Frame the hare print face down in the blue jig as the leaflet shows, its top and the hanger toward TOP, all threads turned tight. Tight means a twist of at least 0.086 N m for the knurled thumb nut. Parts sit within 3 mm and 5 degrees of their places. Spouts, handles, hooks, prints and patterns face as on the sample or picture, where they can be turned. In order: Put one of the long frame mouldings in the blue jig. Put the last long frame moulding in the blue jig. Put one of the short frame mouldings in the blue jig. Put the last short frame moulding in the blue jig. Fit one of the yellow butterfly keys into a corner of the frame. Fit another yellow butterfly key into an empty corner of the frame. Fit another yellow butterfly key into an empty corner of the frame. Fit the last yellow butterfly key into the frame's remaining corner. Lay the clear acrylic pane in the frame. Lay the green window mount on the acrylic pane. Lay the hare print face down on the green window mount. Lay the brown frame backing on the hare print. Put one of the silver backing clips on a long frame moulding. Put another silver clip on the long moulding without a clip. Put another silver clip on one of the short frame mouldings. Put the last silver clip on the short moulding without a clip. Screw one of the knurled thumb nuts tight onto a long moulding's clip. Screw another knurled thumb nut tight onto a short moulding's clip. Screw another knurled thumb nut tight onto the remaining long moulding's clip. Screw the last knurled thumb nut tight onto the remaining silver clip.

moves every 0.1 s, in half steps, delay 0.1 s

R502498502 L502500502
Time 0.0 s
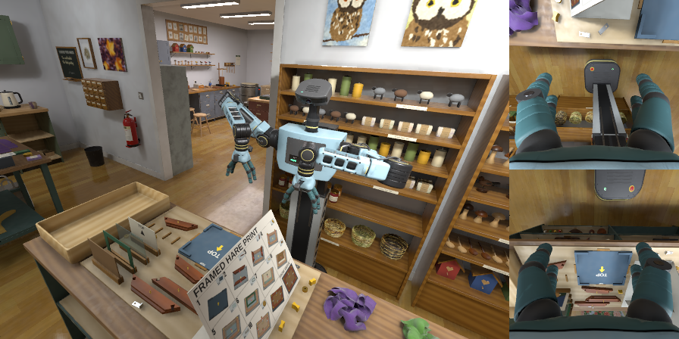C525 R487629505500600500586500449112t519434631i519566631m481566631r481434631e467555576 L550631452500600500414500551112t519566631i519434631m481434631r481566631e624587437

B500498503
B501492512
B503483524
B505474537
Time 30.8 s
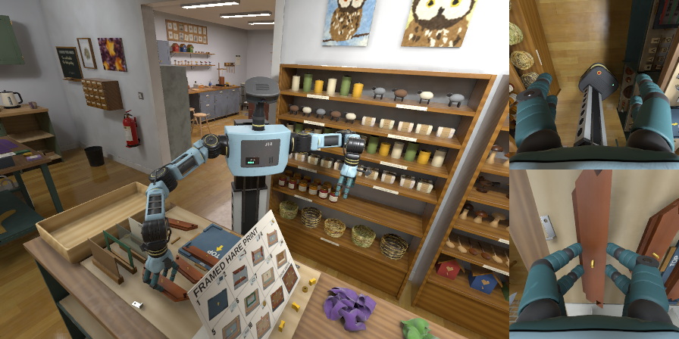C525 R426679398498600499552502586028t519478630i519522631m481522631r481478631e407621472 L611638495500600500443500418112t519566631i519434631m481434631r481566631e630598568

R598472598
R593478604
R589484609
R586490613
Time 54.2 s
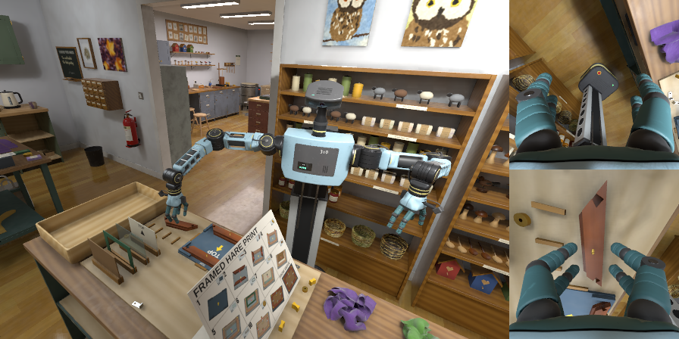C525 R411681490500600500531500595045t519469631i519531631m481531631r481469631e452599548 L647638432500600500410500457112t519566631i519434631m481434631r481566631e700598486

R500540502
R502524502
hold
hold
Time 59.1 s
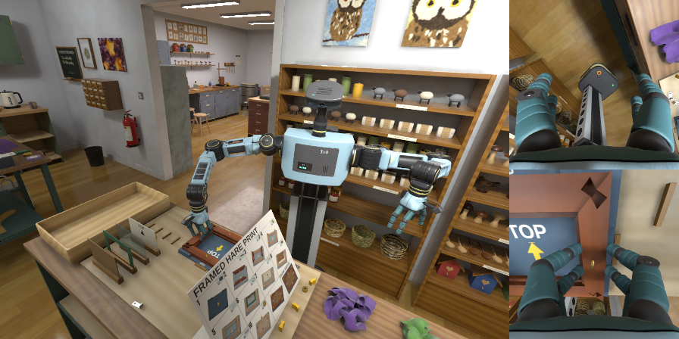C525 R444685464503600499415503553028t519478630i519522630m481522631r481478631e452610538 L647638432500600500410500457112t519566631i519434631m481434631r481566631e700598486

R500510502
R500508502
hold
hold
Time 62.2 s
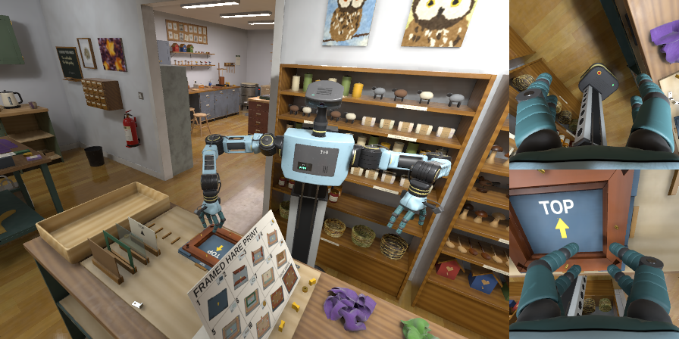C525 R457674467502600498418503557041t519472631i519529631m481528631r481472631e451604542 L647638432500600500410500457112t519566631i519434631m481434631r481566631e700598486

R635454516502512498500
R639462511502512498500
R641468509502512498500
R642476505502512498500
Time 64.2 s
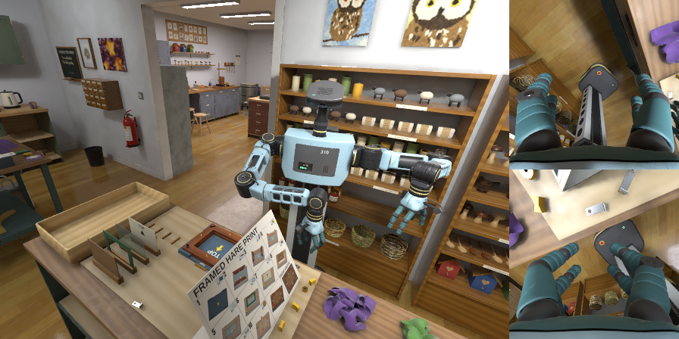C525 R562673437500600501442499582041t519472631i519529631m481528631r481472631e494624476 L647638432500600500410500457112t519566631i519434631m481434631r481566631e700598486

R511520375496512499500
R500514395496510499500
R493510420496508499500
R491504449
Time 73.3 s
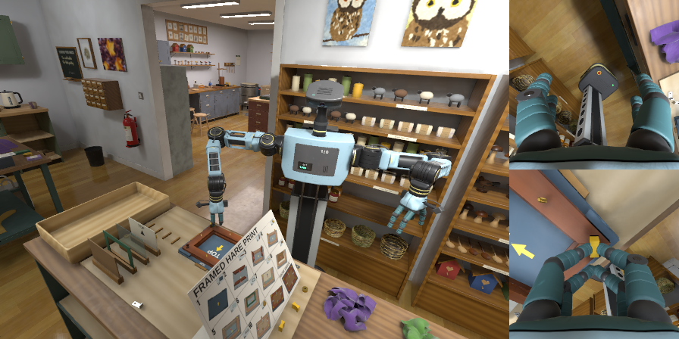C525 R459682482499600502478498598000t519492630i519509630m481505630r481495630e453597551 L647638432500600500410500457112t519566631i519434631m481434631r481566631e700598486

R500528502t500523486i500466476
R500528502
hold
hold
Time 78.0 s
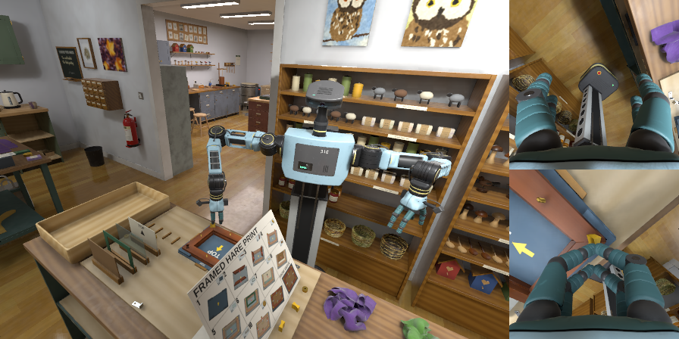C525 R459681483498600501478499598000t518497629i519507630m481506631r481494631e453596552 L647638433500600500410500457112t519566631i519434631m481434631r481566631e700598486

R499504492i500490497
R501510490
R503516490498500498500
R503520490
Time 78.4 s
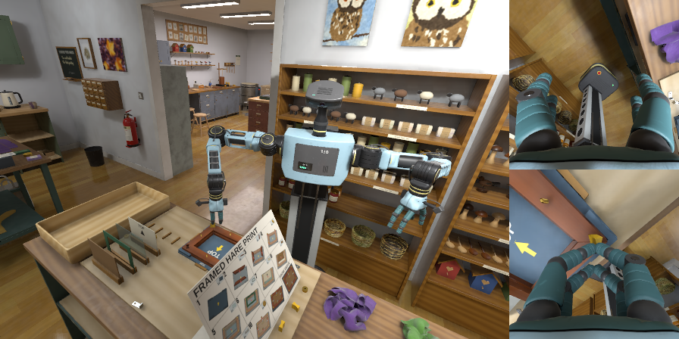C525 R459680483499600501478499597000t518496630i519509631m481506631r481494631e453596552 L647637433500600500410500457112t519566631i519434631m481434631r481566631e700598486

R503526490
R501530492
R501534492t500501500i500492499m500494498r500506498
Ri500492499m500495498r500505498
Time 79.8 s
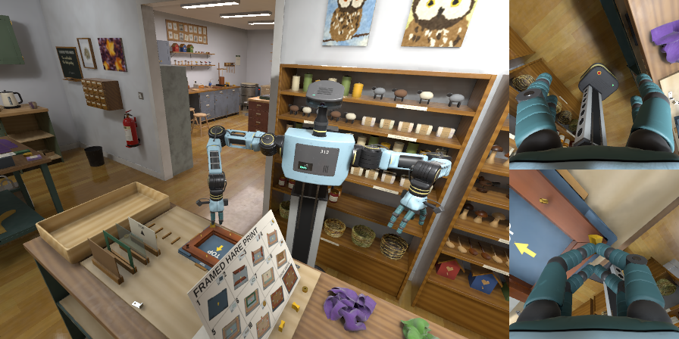C525 R459680483498600501478499598000t518495630i519509630m481506631r481494631e453596552 L647638433500600500410500456112t519566631i519434631m481434631r481566631e700598486

R501510492
R503516490
R502520488
R503526490t500502500i500492498
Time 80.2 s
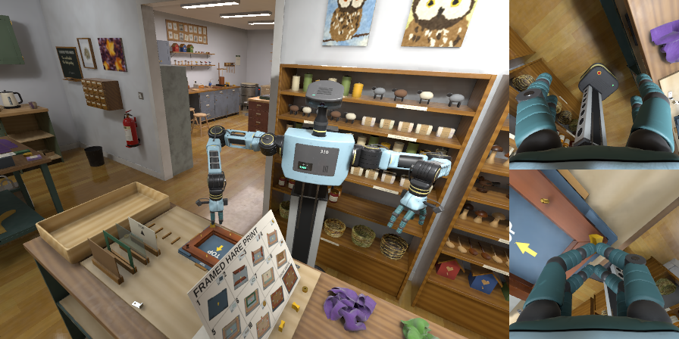C525 R459680483499600501478499598000t518495630i519509631m481506631r481494631e453596552 L647637433500600500410500457112t519566631i519434631m481434631r481566631e700598486

R501530492t500504498i500488496m500493496r500507496
R501534494
Rt500502499i500491498m500496498r500504498
R501532492t500501500i500492499m500497499r500503499
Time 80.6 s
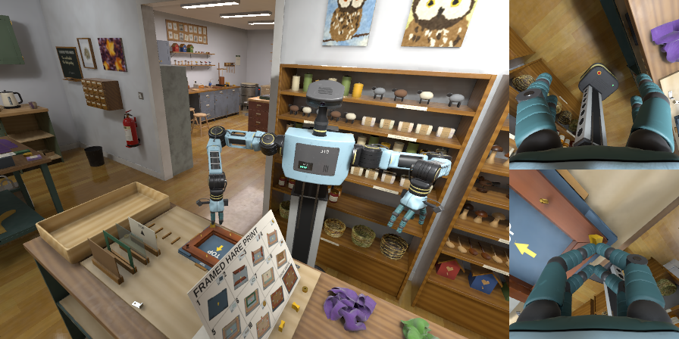C525 R459681483497600501479499598000t518496630i519509630m481506630r481494630e453597552 L648637433499600500410499457112t519566631i519434631m481434631r481566631e700598486

hold
hold
R499522494
R498516500
R497508505
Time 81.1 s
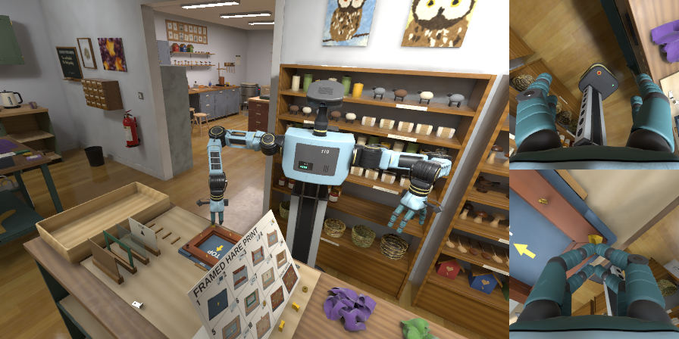C525 R459681483497600501479499598000t518496630i519509629m481506630r481493630e453597551 L648638433499600500410499457112t519566631i519434631m481434631r481566631e700598485

R497502506i500493500
R498502502
R499506496t500502499
R503510490
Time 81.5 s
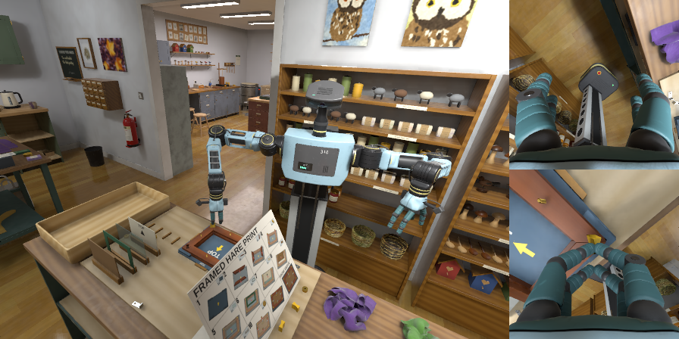C525 R459681483499600500478499598000t518495631i519507630m481506630r481493630e453596553 L647638432500600500410500456112t519566631i519434631m481434631r481566631e700598486

R504514485
R504518483
R504522483
R502528488t500504499i500488496m500493497r500507497
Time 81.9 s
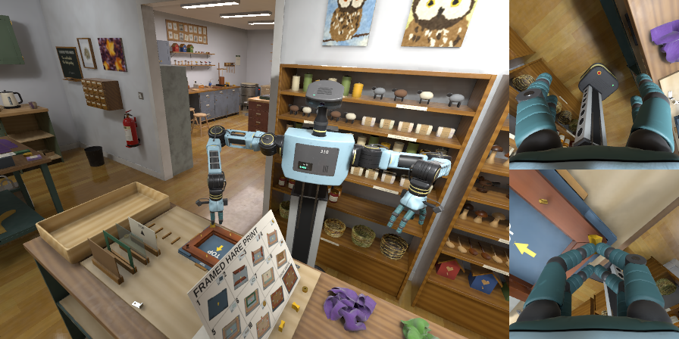C525 R459681483498600501478499598000t518495630i519510631m481506630r481493630e453597552 L647637433500600500410500457112t519566631i519434631m481434631r481566631e700598486

R501532492
Rt500503499
Rt501500500i500491499m500497499r500503499
R501524490t500502499i500488498m500493497r500507497
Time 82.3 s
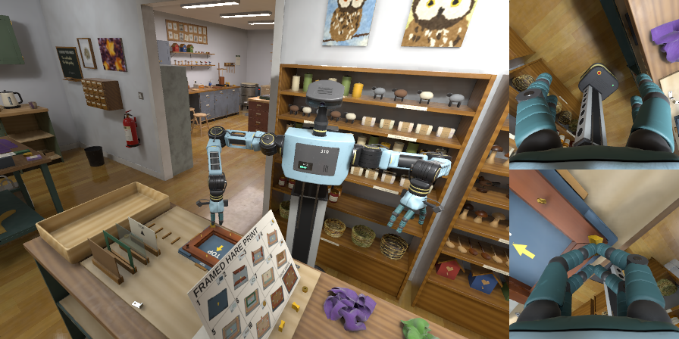C525 R459682483498600500479499598000t518498630i519509630m481506630r481494630e453597551 L647637433500600500410499457112t519566631i519434631m481434631r481566631e700598486

hold
Rm500492497r500508497
hold
R501520490m500492497r500508497
R499512494
R499504496
R498496498i500488497m500491496r500509496
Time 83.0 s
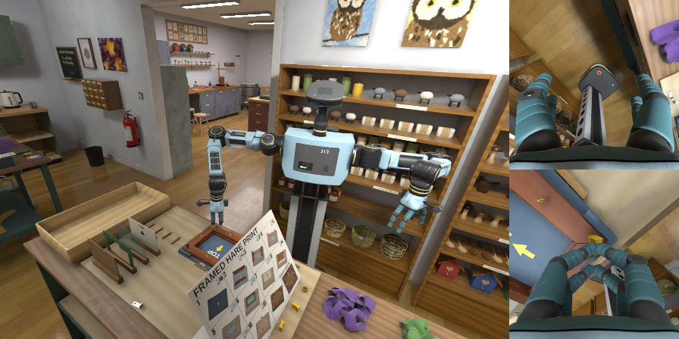C525 R459681483498600500479499598000t518497630i519509630m481506631r481494631e453597551 L647638433500600500410500457112t519566631i519434631m481434631r481566631e700598486

R500494498
R501498494
R503504490
R504508487t500503498i500487495m500490496r500510496
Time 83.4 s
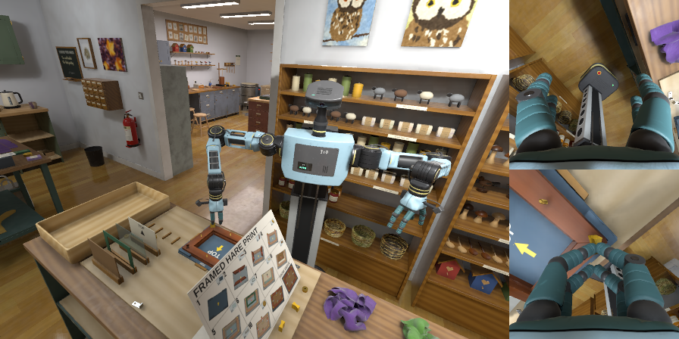C525 R459681483499600500478499598000t518497630i519509632m481506631r481494631e453596553 L647637432500600500410500456112t519566631i519434631m481434631r481566631e700598486

R504514487t500504498i500485494m500489495r500512495
R504518487t500505497i500484493m500487494r500513494
R502524488t500505497i500482492m500486493r500514493
R501528490t500506497i500481492m500485493r500515493
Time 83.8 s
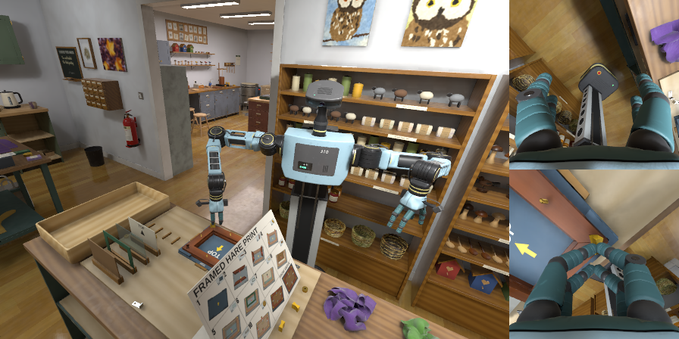C525 R459681482499600501478499598000t518498629i519510631m481506631r481494631e453597551 L647637433500600500410500457112t519566631i519434631m481434631r481566631e700598486

R501528492t500506497i500480492m500484492r500516492
Rt500507497i500479491m500483491r500517491
Rt500508496i500478491m500481490r500518490
Ri500477490m500480489r500520489
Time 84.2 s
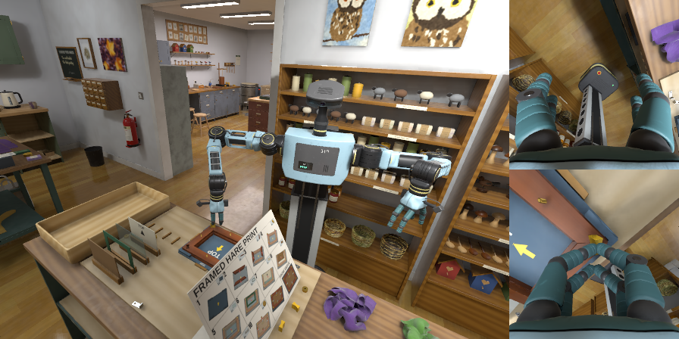C525 R459682483497600500479499598000t518498629i519509630m481505631r481495631e453597551 L648637433499600500410499457112t519566631i519434631m481434631r481566631e700598486

Rt500509495i500476489m500479488
Rt500510495i500475489m500478488r500522488
R501524490t500508496i500481492m500483491r500517491
R501516494499498496500t500503499i500493498m500494498r500506498
R499506496t500499500i500501500m500501500r500499500
R500494500500500498500t500496500i500503500m500503500r500497500
R501486504498500498500t500494500i500504500m500505499r500495499
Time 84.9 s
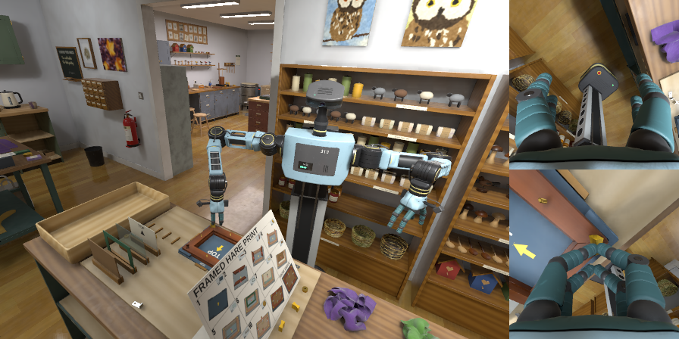C525 R460682482497600501479499598000t518498629i519511630m481506632r481494632e453597551 L647638433500600500410500456112t519566631i519434631m481434631r481566631e700598486

R499480508490500497500t500489501i500510501m500510499r500491499e508482531
R498480514477498493500t500489502i500511501m500509500e519470548
R497486521462498487500i500505501r500494500e529456569
R496494527451498484500t500496501i500498500
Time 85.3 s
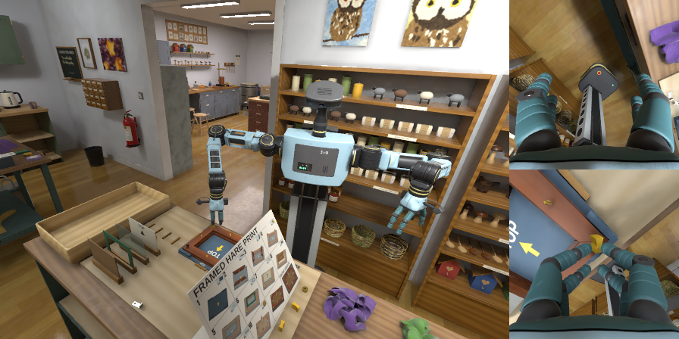C525 R459679483498600496478503598015t518488630i519519631m481514631r481486631e454594555 L647638432500600500410500456112t519566631i519434631m481434631r481566631e700598486

R495498523454498486500i500496500
R496500519462498489500t500499500
R497500510477498493500
hold
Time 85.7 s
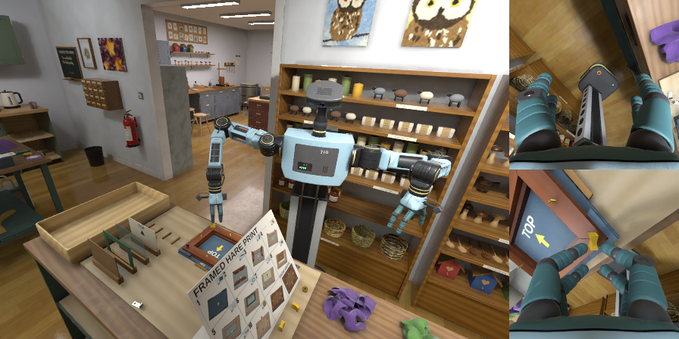C525 R459678486506596472478529593018t518484631i519518631m481517631r481483631e460587567 L647637432500600500410500457112t519566631i519434631m481434631r481566631e700598486

R500500502496500499500
hold
hold
hold
R500506500492502501500t500501500i500498499m500497499r500502499
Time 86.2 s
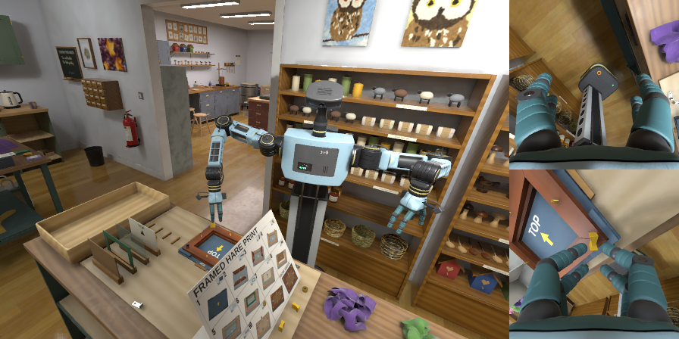C525 R459678486508594467479534592018t518483631i519517631m481517631r481483631e461586568 L647638432500600500410500457112t519566631i519434631m481434631r481566631e700598486

R500514500486502502500t500505498i500491497m500490497r500509497
R502518498484502500500t500501500i500497499m500496499r500503499
R502518498486502500500t500505498i500492497m500491497r500508497
R502516498t500500501i500500501m500500501r500500501
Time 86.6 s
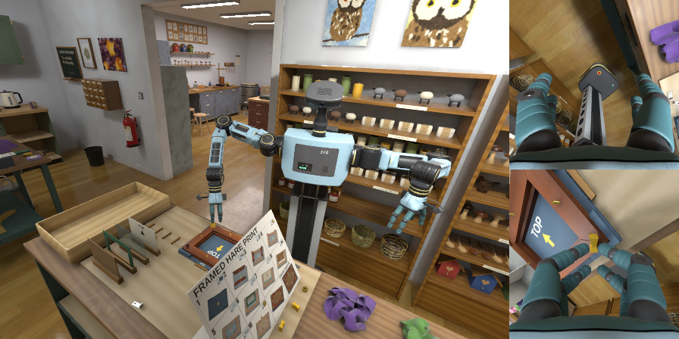C525 R459680486507592462479539590010t518486630i519512629m481511630r481488629e461585569 L647638432500600500410500457112t519566631i519434631m481434631r481566631e700598486

R501516496t500504499i500495499m500495498r500505499
Rt500497501i500505502m500506502r500495502
Rt500497501i500505502r500495502
Ri500506502
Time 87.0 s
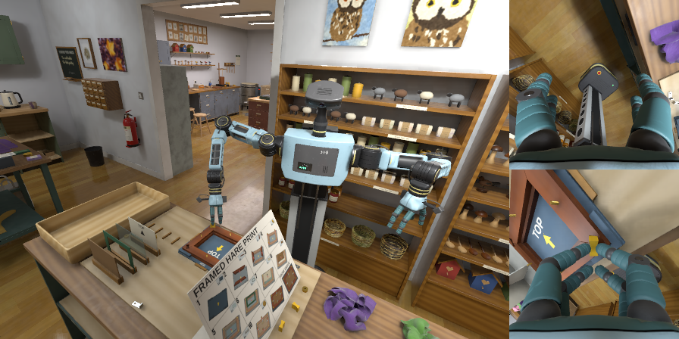C525 R459683485507591458480542588006t518488630i519510629m481509629r481491629e461586568 L647638432500600500410500457112t519566631i519434631m481434631r481566631e700598486

Ri500503501
hold
Ri500502501
Rt500504500i500497501m500496500r500505500
hold
Rt500504500i500496500m500496500
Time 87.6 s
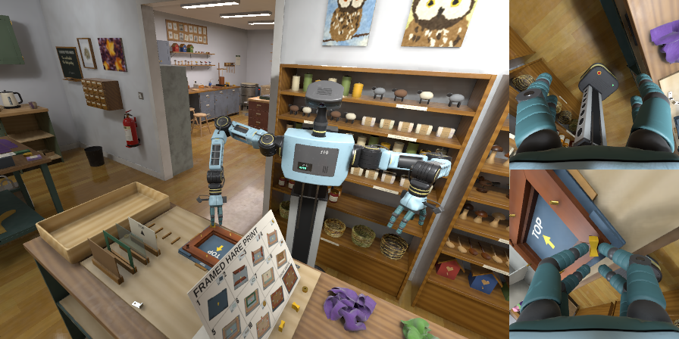C525 R459683485507591458480542588010t518487631i519513631m481513631r481487631e461586568 L647638432500600500410500457112t519566631i519434631m481434631r481566631e700598486

Rt500504500i500495500m500496500r500505500
Rt500505500i500495500m500496500r500505500
Rt500499500i500500499m500496500r500505500
Ri500500499m500496500
Rt500506497i500491496m500494497r500507497
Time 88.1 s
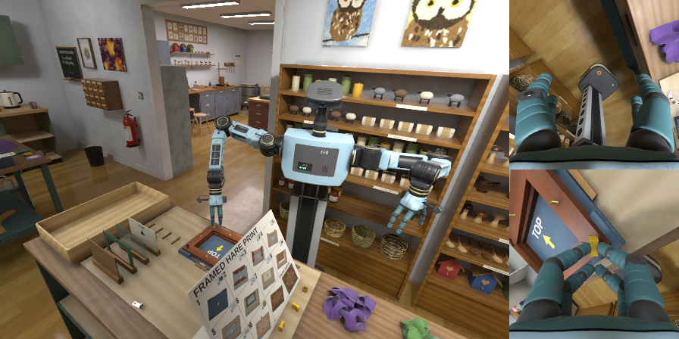C525 R459683485507591458480542588006t518489631i519511632m481508631r481494631e461586568 L647638432500600500410500457112t519566631i519434631m481434631r481566631e700598486

Rt500517492i500476488m500480488r500520488
Rt500525487i500465478m500469478r500532477
R500498500504500501500t500525485i500463474m500467475r500534474
R502496498512500502500
R501494494529500502500t500524486
R501492490544500500500
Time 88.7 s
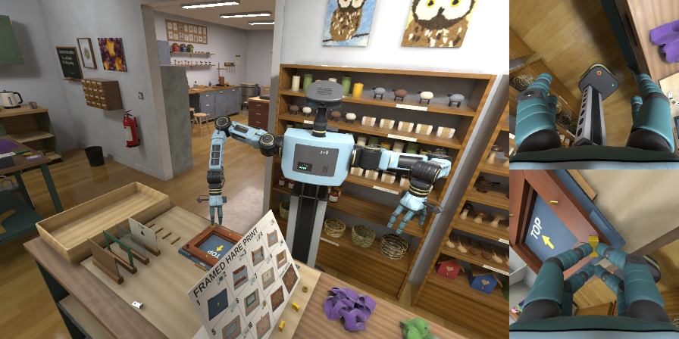C525 R459683485506592460480540589001t518492630i519509631m481505630r481496630e460587567 L647638432500600500410500457112t519566631i519434631m481434631r481566631e700598486

R502492488553500503500
R504488485555500507500
R504488487550500509500
R503488490542500508500
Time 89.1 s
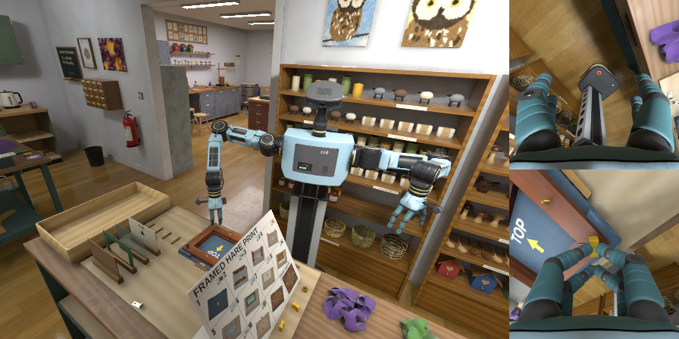C525 R459682483505599486479515597001t518492630i519509631m481505630r481496630e456592559 L647638432500600500410500457112t519566631i519434631m481434631r481566631e700598486

R503492494529500506500
hold
hold
hold
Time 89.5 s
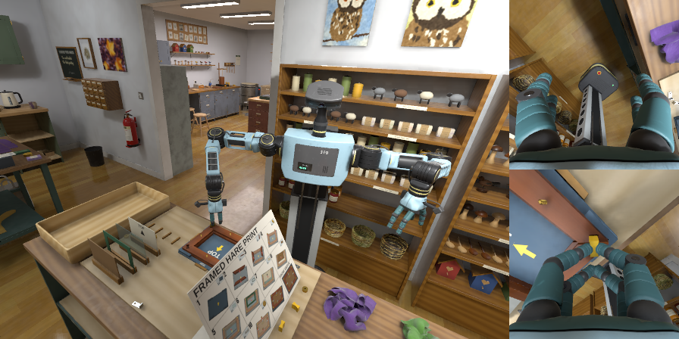C525 R459681482501600505479496598001t518492630i519509631m481505630r481496630e453598551 L647638432500600500410500457112t519566631i519434631m481434631r481566631e700598486

hold
R500502502502500500500
R500506502
R500510502
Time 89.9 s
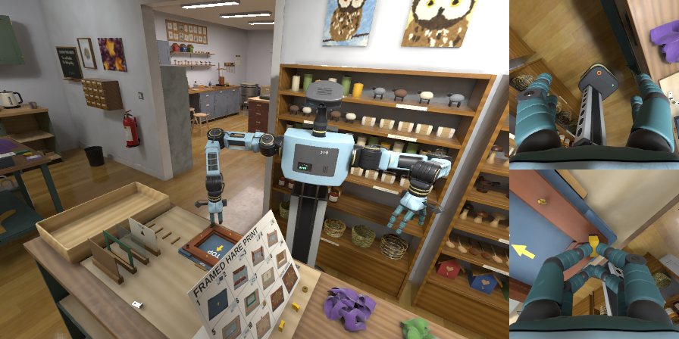C525 R459681482501600506479494598001t518492630i519509631m481505630r481496630e452599550 L647638432500600500410500457112t519566631i519434631m481434631r481566631e700598486

R500512502502500500500
R500510502
R500510502
hold
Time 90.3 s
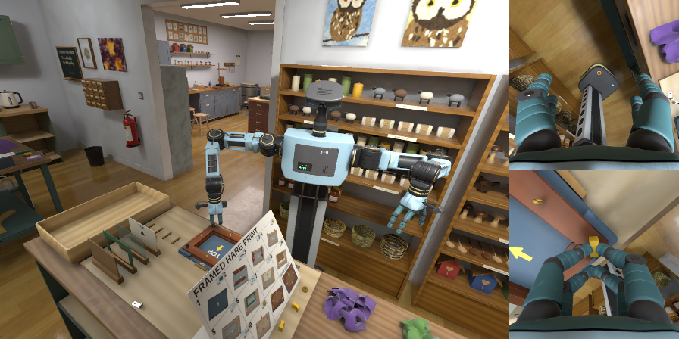C525 R459682482501600507479493598001t518492630i519509631m481505630r481496630e452599549 L647638432500600500410500457112t519566631i519434631m481434631r481566631e700598486

hold
hold
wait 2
R500508502
R500512502
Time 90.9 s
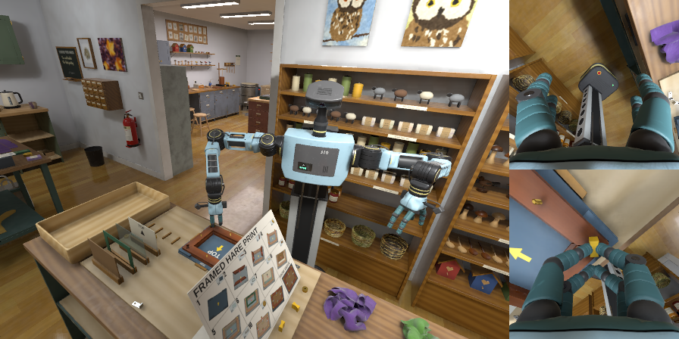C525 R459683482501600507479493598001t518492630i519509631m481505630r481496630e452600549 L647638432500600500410500457112t519566631i519434631m481434631r481566631e700598486

R500516502
R500520502
hold
hold
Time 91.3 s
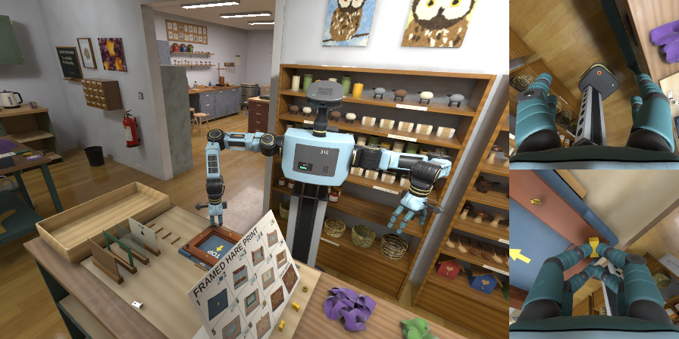C525 R459684482501600507479493598000t518492630i519509631m481505630r481496630e452600549 L647638432500600500410500457112t519566631i519434631m481434631r481566631e700598486

hold
R500506502t500513494i500480489m500482490r500518489
R500500502t500499500i500499500m500501500r500501500
R500498502t500498500i500502500m500502500r500498500
R500496502t500496500i500504500m500504500r500496500
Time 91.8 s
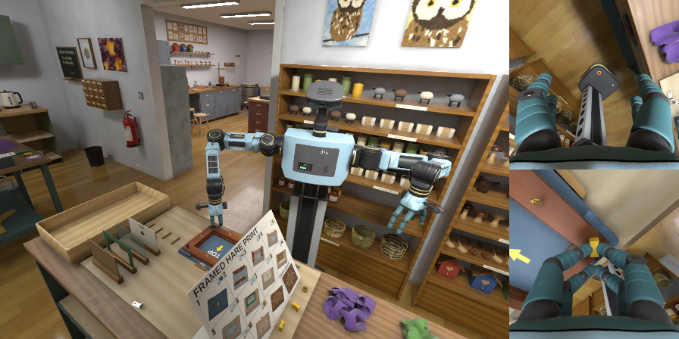C525 R459684482501600507479493598003t518491630i519510631m481507630r481495631e452600549 L647638432500600500410500457112t519566631i519434631m481434631r481566631e700598486

R501492504498500498500t500496500i500504500r500496500
R501486504494498501500t500497500m500502500
R501478504490496501500t500499500m500504500r500494500
R501476504486496504500t500499501
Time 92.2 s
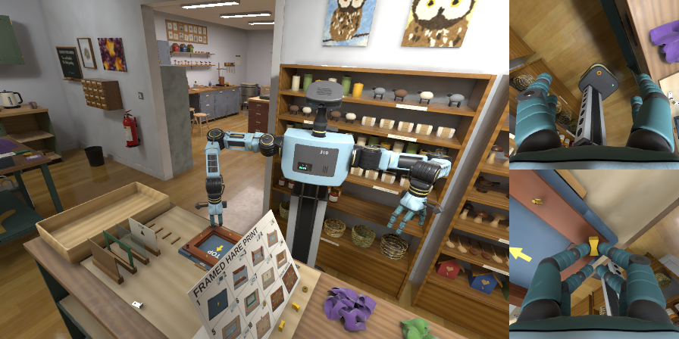C525 R459683482501600506479495598011t518487630i519514631m481510630r481491631e452599550 L647638432500600500410500457112t519566631i519434631m481434631r481566631e700598486

R503480504t500499501m500504501r500495500
Rt500499501
Ri500501500
Rt500499500
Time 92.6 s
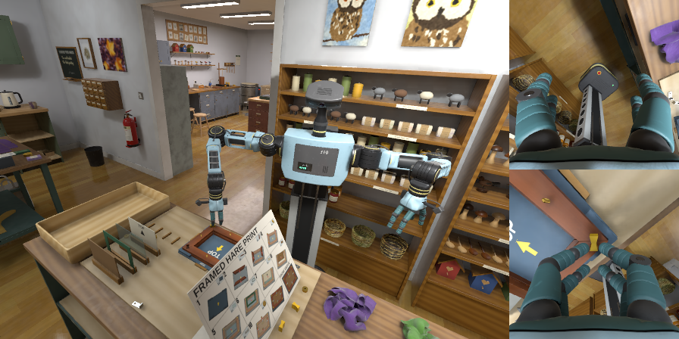C525 R459680483499600501477499597013t518486631i519514631m481514631r481486631e453596553 L647638432500600500410500457112t519566631i519434631m481434631r481566631e700598486

Rm500501500
hold
Rt500505500i500495500m500495500r500504500
Rt500505500m500495500
Rt500505500i500495500m500495500r500504500
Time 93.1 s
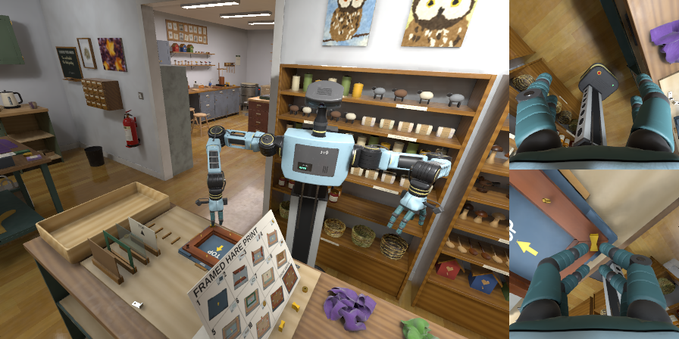C525 R459680482500600500477499597013t518486631i519515631m481514631r481486631e453596553 L647638432500600500410500457112t519566631i519434631m481434631r481566631e700598486

Rt500505500i500494500m500495500r500504500
Rt500505500i500495500m500495500r500504500
Rt500505500i500495500m500495500r500504500
R500504502i500496500r500504500
